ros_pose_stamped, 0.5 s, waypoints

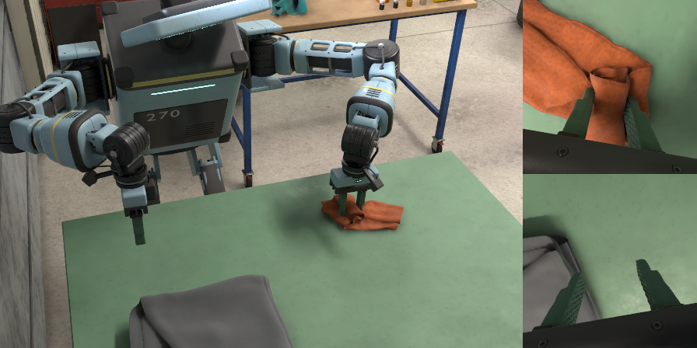R 598 -194 164, 9 -1 -100, -99 6 -9, 61. L 518 344 26, 0 -2 -100, -3 -100 2, 35. Base. Camera 1702 -267 1091, -77 24 -59, 30 95 0
right_pose: {position: {x: 0.5976, y: -0.1943, z: 0.1640}, orientation: {x: -0.683, y: 0.729, z: -0.034, w: 0.031}}
right_gripper: {position: 0.0609}
left_pose: {position: {x: 0.5182, y: 0.3441, z: 0.0256}, orientation: {x: 1.000, y: -0.017, z: 0.002, w: 0.011}}
left_gripper: {position: 0.0351}
base: {forward: 0.0000, left: 0.0000, turn_left: 0.000}

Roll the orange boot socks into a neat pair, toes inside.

right_pose: {position: {x: 0.5976, y: -0.1941, z: 0.1637}, orientation: {x: -0.683, y: 0.729, z: -0.034, w: 0.031}}
left_pose: {position: {x: 0.5185, y: 0.3511, z: 0.0261}, orientation: {x: 1.000, y: -0.018, z: 0.004, w: 0.002}}
left_gripper: {position: 0.0234}
